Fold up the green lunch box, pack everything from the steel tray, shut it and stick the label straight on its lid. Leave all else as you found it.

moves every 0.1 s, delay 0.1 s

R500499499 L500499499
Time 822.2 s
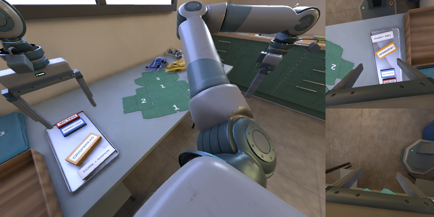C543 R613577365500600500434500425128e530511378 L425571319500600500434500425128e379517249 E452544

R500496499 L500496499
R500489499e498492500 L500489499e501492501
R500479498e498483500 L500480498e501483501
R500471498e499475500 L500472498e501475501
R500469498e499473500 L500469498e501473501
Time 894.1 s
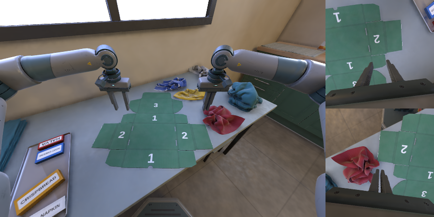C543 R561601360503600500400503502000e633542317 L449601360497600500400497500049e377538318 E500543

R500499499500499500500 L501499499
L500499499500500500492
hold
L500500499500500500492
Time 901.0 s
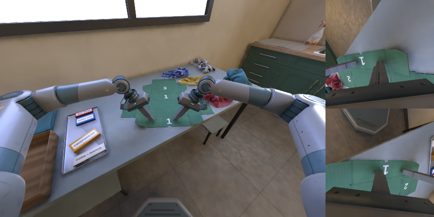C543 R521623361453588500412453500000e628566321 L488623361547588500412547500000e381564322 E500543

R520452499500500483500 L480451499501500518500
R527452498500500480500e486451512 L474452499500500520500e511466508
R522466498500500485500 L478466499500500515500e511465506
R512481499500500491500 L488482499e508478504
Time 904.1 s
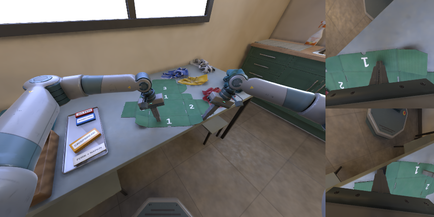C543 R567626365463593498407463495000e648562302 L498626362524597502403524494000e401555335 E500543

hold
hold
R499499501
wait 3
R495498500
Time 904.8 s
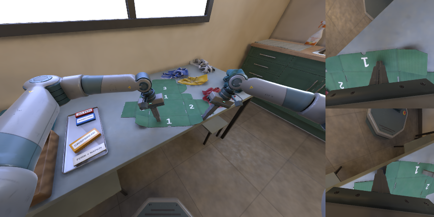C543 R566625365463593498407463495000e647562303 L498626362524597501403524494000e401555335 E500543

R491495500
R487487499500500502500
R486480499499500504500
R484476499499500506500
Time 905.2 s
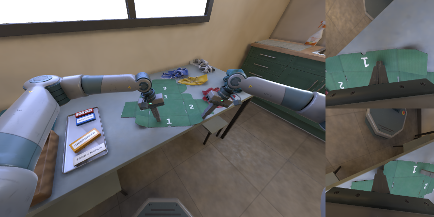C543 R564623365462592498408462495000e647562304 L498626362524597501403524494000e401555335 E500543

R480477499499500506500
R475478499500500504500
R472479498
R468484498
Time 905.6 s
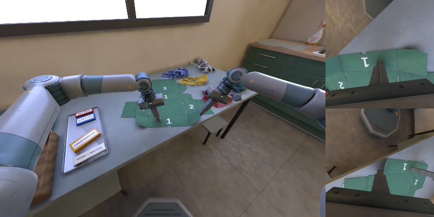C543 R557615365457590498410457495000e646560305 L498626362524597502403524494000e401555335 E500543

R465491498e484495518
R462498498500500501500e482499519
R461505497500500502500e482503518
R464513497500500503500e484509515
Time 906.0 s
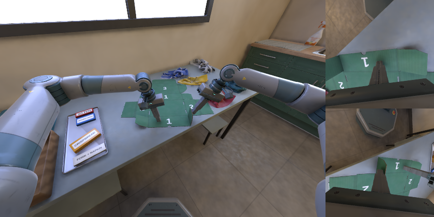C543 R546613364456590498410456495000e641559311 L498626362524597502403524494000e401555335 E500543

R468519498500500503500
R471520498
R474519499
R478518499500500501500
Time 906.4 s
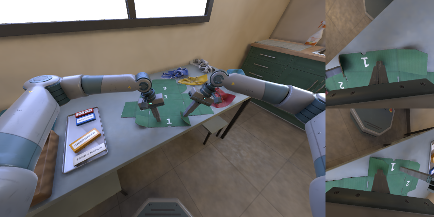C543 R535618364454589498411454495000e636562316 L498626362524597501403524494000e401555335 E500543

R484516499
R490510499
R496502499500500500500
R503483500500500494500
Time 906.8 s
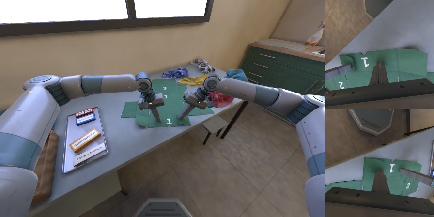C543 R530623363453588498412453495000e632565318 L498626361524597501403524494000e401555335 E500543

R509466500500500489500
R516454501501500483500
R520455501501500482500
R516469501501500486500
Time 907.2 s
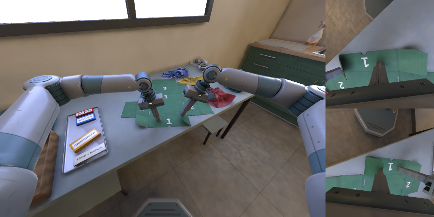C543 R533612364465594498406465495000e630558321 L498626362524597501403524494000e401555335 E500543

R509484500
hold
hold
hold
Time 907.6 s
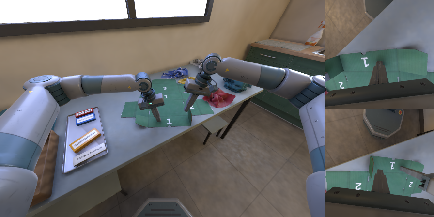C543 R536607364474597499404474495000e627550323 L498626362524597501403524494000e401555335 E500543

hold
hold
hold
R500501500
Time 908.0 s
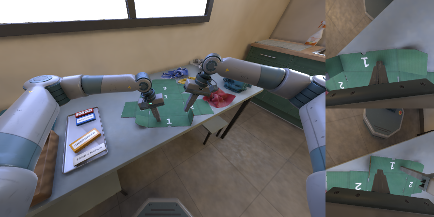C543 R536607364474597499404474495000e627550323 L498626361524597501403524494000e401555335 E500543

hold
hold
hold
L500501499
R497503500e497497502 L497491499
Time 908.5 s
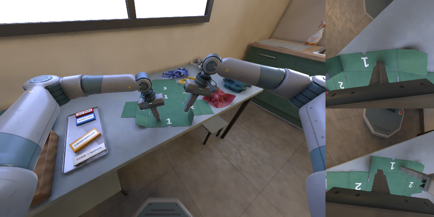C543 R536607364474597499404474495000e627550323 L498626361524597501403524494000e401555335 E500543

R484522499500500499500 L483476498
R470543498500500498500 L465462497501500499500
R470555496 L450455496501500498500
R481552497 L442460495500500497500
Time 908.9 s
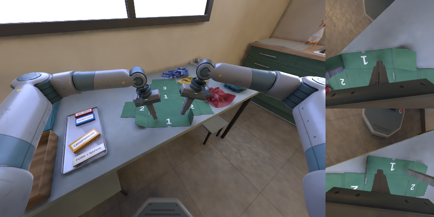C543 R530616363475597498403475495000e624552324 L491618360524597502403524494000e397552332 E500543

R493535498 L437473496500500496500
R499518499 L435488495500500495500
L437508495500500495500
L444524496500500494500e454519459
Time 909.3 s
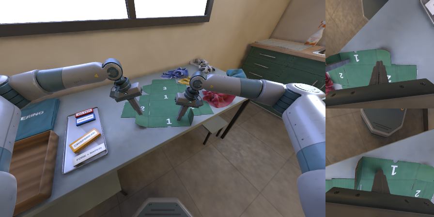C543 R527626363476597499403475495000e620559327 L470609360529596502405529494000e378549321 E500543

L466537498500501494500
L489539500500500494500
L506527500500500496500
L512511501500500498500
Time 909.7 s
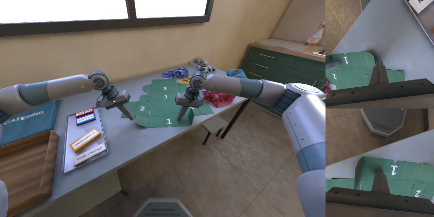C543 R528626363476597499403476495000e621559327 L460619359536593502407536495000e366556310 E500543

L514495500500500498500
L514487501501500496500
L515483500501500495500
L517483501501500494500
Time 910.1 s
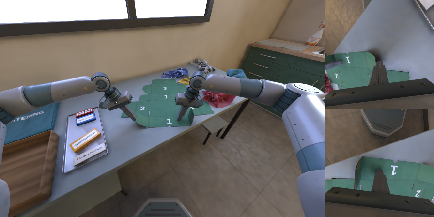C543 R528626363476597499403476495000e621559327 L464620359539592502408540495000e367558311 E500543

L521481501
L526481501
L531485501
L535491502e524495522
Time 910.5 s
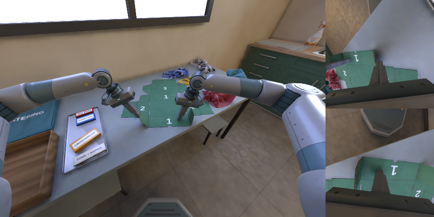C543 R528626363476597499403476495000e621559327 L471614360543590503410543495000e369557313 E500543

L538499502500500499500e525497522
L539505502500500498500
L536512502500500497500
L532518501500500497500
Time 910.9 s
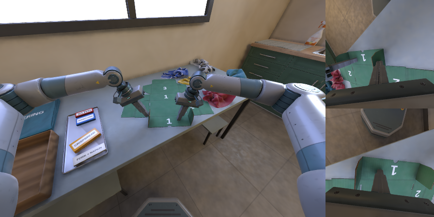C543 R528626363476597499403476495000e620559327 L483613361544590503411544495000e377555320 E500543

L528520501
L526520501
L522518501500500499500
L516515501
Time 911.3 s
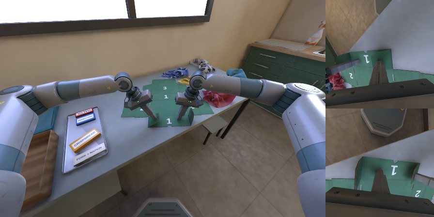C543 R528625363476597499403476495000e620559327 L492619361546589503411546495000e384560325 E500543

L510511500
R500504499 L504502500500500501500
R500492499 L497484499500500505500
R502476499 L491466499500500511500
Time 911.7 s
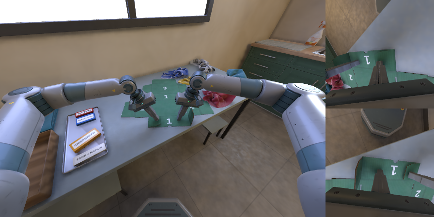C543 R528625363476597499403476495000e621559327 L496623361546589503411546495000e387562327 E500543

R511455500 L481453498499500517500
R519443500e513469492 L474451497499500520500e517447509
R518455499 L478465496499500516500
R511476499
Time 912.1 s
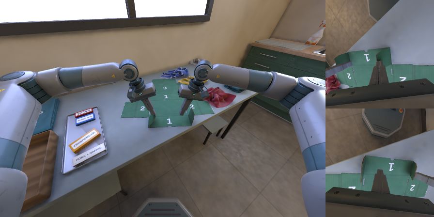C543 R532612363476597499403476495000e623553325 L490609360529596502404529494000e390549329 E500543

L495495499
hold
hold
hold
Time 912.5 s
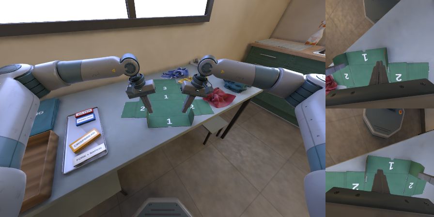C543 R533609363476597499403476495000e624550324 L488606360524597501403524494000e392544329 E500543

hold
hold
R500499498
hold
hold
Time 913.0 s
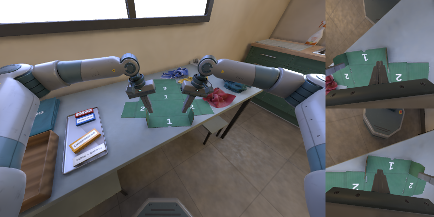C543 R533609363476597499403476495000e624550324 L488606360524597501403524494000e392544329 E500543

hold
hold
R515492521501499496500 L488496522500500505500
R531487543501499492500 L475494545500500509500
R542488562501500489500 L464496563500499511500
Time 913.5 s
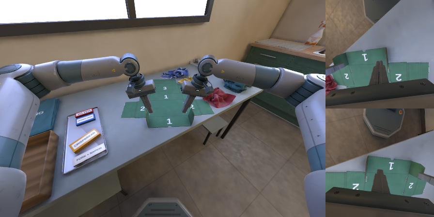C543 R534608364477597499403477494000e624549324 L487606362523597501403523494000e393544330 E500543

R544496568500500489500 L460504566499499511500
R541506570501500489500 L457511566500500510500
R539513570501500490500 L456516564500500510500
R537519571502500490500 L456519564500500509500
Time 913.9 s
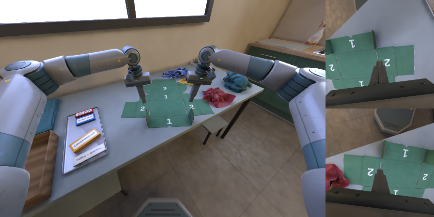C543 R548606386488599499401488494000e617546328 L475607383511599500401511494000e399543332 E500543

R536521570502500491500 L457521562500500509500
R532525563502500491500 L462525555501500508500
R528528555502500492500 L468528548501500508500
R520532541502500493500 L477532535501500506500
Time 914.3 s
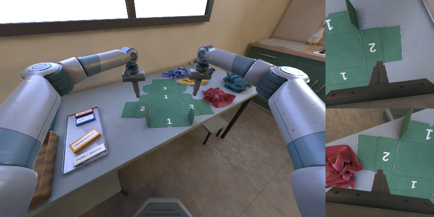C543 R560613410498600499400498494000e603548335 L461614404502600499400502494000e409546336 E500543

R511536524 L487535521501500505500
R504533510 L495531509
R500521502502500498500 L500520502
hold
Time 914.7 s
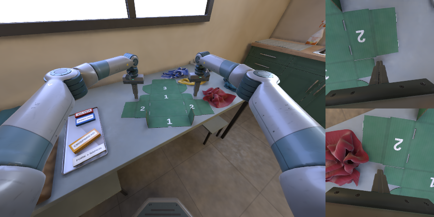C543 R565625420503600499400503494000e590554339 L455625414496600499400496494000e417552339 E500543

hold
hold
R493501499 L494503498
R486501498 L488502498
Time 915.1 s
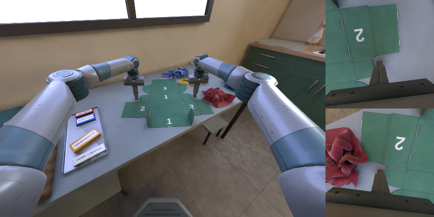C543 R565627421504600501400504494000e590555340 L455627414495600500400495494000e417553340 E500543

R479501498 L482502498
R475501497 L478502498
R473501497 L477502497
R474501497 L478502497
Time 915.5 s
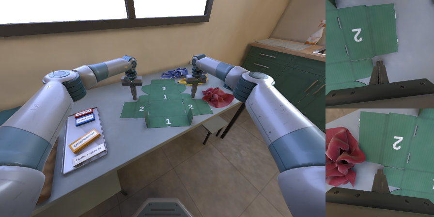C543 R561627421505600501400505494000e587555340 L451627414496600500400496494000e414553339 E500543

R475501497 L478502497
R476501497 L479502498
R482500497 L484501498
hold
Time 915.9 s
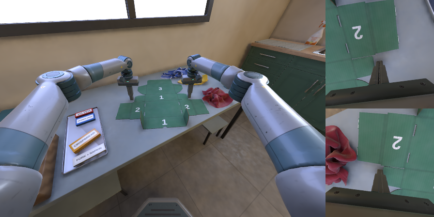C543 R554627421505600501400505494000e583555341 L445627414496600500400496494000e410553337 E500543

hold
hold
hold
L498494498
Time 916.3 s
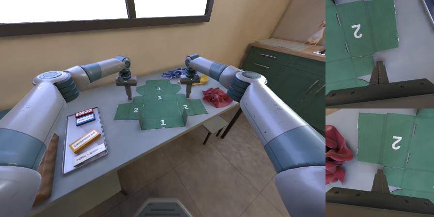C543 R552627420505600501400505494000e582555341 L443627414496600500400496494000e408553337 E500543

L502485498500499500500
L525474494501498494500e504488502
L552468491501496488500e507489502
R498500498 L574475493501497484500e517496505
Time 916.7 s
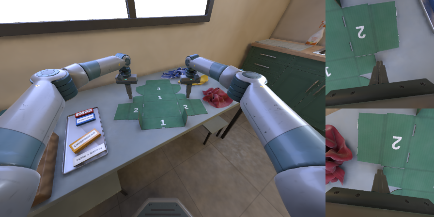C543 R552627420505600501400505494000e583555341 L447622413499600500400499492000e408551336 E500543

L583487498501498483500e529504509
Re493501502 L583504503501499484500e537515511
L576516505502500486500
R501501499500499500500 L553527504501500490500
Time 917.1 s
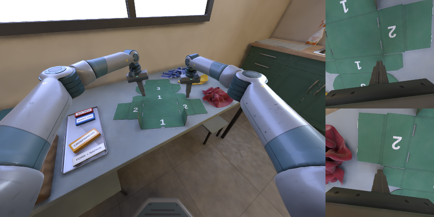C543 R551626420504600501400505494000e582554341 L474617413518598501402518490000e415549339 E500543

R502501499500498500500 L527533502
R503501499500497500500 L508526500
R503501499500497500500 L501514499
R500501499
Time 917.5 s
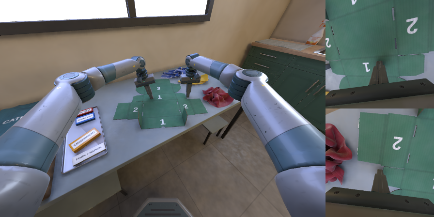C543 R552626420504600501400504491000e583553342 L484625414524597502403524490000e422556341 E500543

R496501500
R495500500
R495499500
R496494499500500501500
